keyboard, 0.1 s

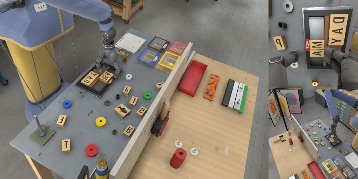R -54 869 926, 3 100 1, -85 2 52, 70, tips 0 -47 177, 15 46 178, -15 46 178. Base. Camera 938, 8 73 68, 99 -11 0

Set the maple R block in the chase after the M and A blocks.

> d6 r5 s17 e4 l2 z5
